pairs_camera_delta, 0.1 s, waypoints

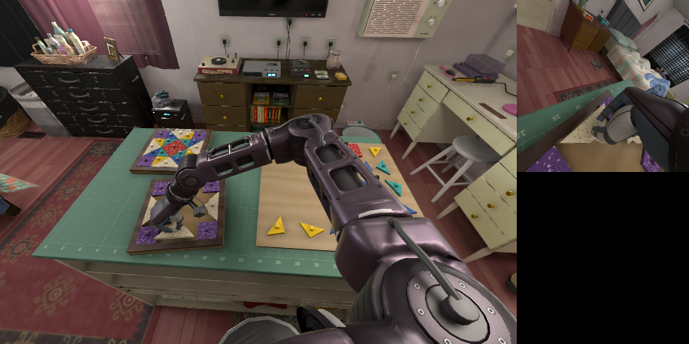R -230 153 546, 1 67 74, -93 27 -24, 3, tips 13 27 104, 13 48 106, 5 37 60, -8 34 53, -18 33 48. Base. Head -28 48. Camera 1419, 0 -67 -74

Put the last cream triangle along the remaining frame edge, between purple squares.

position x=+0 y=-1 z=+3 rotation rx=+0.0 ry=+1.0 rz=+1.1 grip=-3 thumb thumb_x=+0 thumb_y=+3 thumb_z=+0 index index_x=+0 index_y=-3 index_z=-1 middle middle_x=+0 middle_y=+0 middle_z=+0 ring ring_x=+0 ring_y=+0 ring_z=+0 little little_x=+0 little_y=+0 little_z=+0 | base forward=+0 left=+1 turn_left=+0.0
